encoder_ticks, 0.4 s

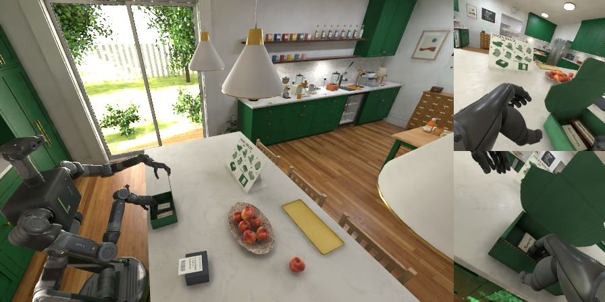R joints 36 6 -55 110 -4 -100 54, 443 19 54, 14 -1 -99, 99 0 14, 28, tips 15 25 124, 21 68 125, 4 68 126, -12 69 121, -28 71 109. L joints 32 43 -19 90 87 -50 22, 560 220 144, 8 -82 -57, -99 0 -14, 63, tips 15 -8 124, 21 -86 125, 4 -85 126, -12 -86 122, -27 -89 109. Torso joints 380. Base. Camera 613 -997 1042, 30 80 -53, 93 -36 -1
2456,2119,1423,3303,2002,907,2667,28,15,25,124,21,68,125,4,68,126,-12,69,121,-28,71,109,2410,2540,1833,3070,3041,1483,2295,63,15,-8,124,21,-86,125,4,-85,126,-12,-86,122,-27,-89,109,380,0,0,2048

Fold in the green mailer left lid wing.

2456,2119,1424,3304,2002,907,2666,28,15,25,124,21,68,125,4,67,126,-12,69,121,-28,71,109,2504,2419,1806,2888,3014,1532,2296,63,15,-7,124,21,-86,125,4,-85,125,-12,-86,122,-27,-89,109,380,0,0,2048
